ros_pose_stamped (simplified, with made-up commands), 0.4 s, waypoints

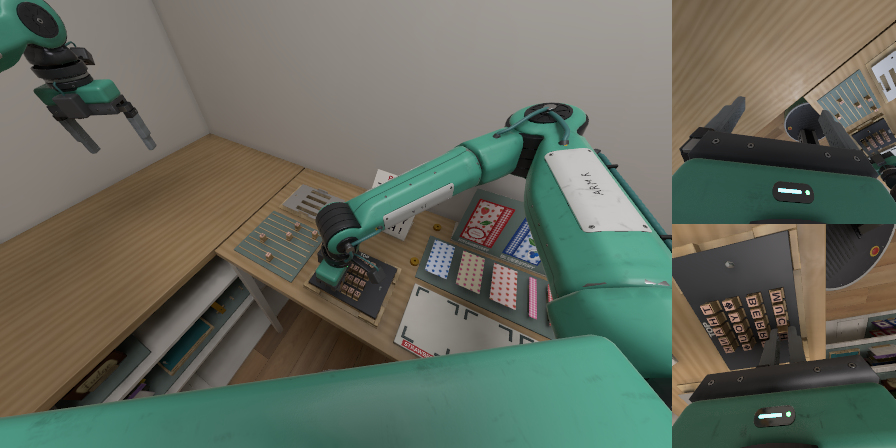R 382 -44 49, 0 0 -100, -80 60 0, 13. L 644 413 298, 0 0 -100, 0 -100 0, 110. Camera 133 -8 564, 65 -8 -76, -12 -99 0
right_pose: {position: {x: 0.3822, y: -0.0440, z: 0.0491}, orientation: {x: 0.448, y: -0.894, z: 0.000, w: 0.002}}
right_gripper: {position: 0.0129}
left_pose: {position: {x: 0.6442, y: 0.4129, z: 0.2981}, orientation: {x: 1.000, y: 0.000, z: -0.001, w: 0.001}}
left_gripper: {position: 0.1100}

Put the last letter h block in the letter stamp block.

right_pose: {position: {x: 0.3827, y: -0.0440, z: 0.0445}, orientation: {x: 0.446, y: -0.895, z: -0.002, w: 0.001}}
right_gripper: {position: 0.0080}
left_pose: {position: {x: 0.6441, y: 0.4130, z: 0.2982}, orientation: {x: 1.000, y: 0.000, z: -0.001, w: 0.000}}
